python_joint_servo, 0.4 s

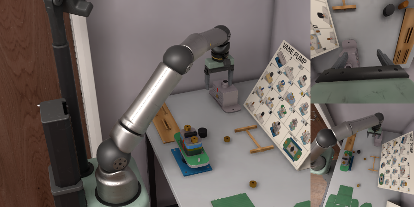R joints -11 39 36 72 -23 76 -44, 548 325 1005, -1 0 -100, -100 -2 1, 90. Torso joints 462. Base. Camera -107 -1229 1993, 20 82 -54, 96 -27 -5
arm.servo_j([-0.196, 0.688, 0.635, 1.265, -0.394, 1.318, -0.776])
arm.gripper.move(0.090)
torso.move(0.462)
base.move(0.000, 0.000, 0.000)

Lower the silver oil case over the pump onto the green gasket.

arm.servo_j([-0.395, 0.968, 0.578, 0.790, -0.470, 1.478, -0.808])
